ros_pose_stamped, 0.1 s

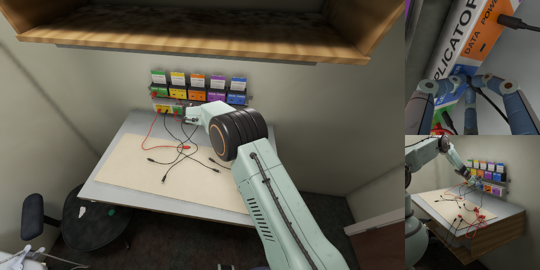R 718 329 910, 72 -4 -69, -69 2 -73, 11, tips 0 -19 147, 11 1 143, -10 1 143. Base. Head 8 50. Camera 45 221 1554, 64 9 -76, 14 -99 0
pose: {position: {x: 0.7182, y: 0.3289, z: 0.9097}, orientation: {x: -0.638, y: 0.661, z: -0.291, w: 0.267}}
gripper: {position: 0.0107}
thumb: {thumb_x: 0.0000, thumb_y: -0.0194, thumb_z: 0.1467}
index: {index_x: 0.0107, index_y: 0.0011, index_z: 0.1429}
middle: {middle_x: -0.0098, middle_y: 0.0014, middle_z: 0.1432}
base: {forward: 0.0000, left: 0.0000, turn_left: 0.000}
head: {pan: 0.141, tilt: 0.871}

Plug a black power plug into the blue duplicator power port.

pose: {position: {x: 0.7241, y: 0.3273, z: 0.9094}, orientation: {x: -0.632, y: 0.660, z: -0.298, w: 0.277}}
gripper: {position: 0.0091}
thumb: {thumb_x: 0.0000, thumb_y: -0.0196, thumb_z: 0.1468}
index: {index_x: -0.0081, index_y: -0.0022, index_z: 0.1321}
middle: {middle_x: 0.0098, middle_y: -0.0038, middle_z: 0.1312}
base: {forward: 0.0001, left: 0.0002, turn_left: 0.000}
